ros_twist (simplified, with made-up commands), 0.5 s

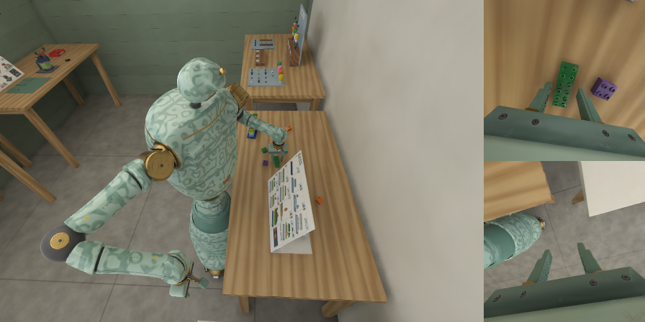R 283 -432 178, 0 0 -100, 48 -88 1, 50. L 214 415 24, 2 0 -100, -84 -55 -1, 49. Base. Camera 586 -487 1087, -39 54 -74, 83 55 -3

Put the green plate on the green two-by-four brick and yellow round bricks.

right_twist: {linear: {x: 0.000, y: 0.000, z: 0.000}, angular: {x: 0.00, y: 0.00, z: 0.00}}
right_gripper: {position: 0.050}
left_twist: {linear: {x: 0.000, y: 0.000, z: -0.016}, angular: {x: 0.00, y: 0.01, z: 0.00}}
left_gripper: {position: 0.001}
cmd_vel: {linear: {x: 0.000, y: 0.000}, angular: {z: 0.000}}
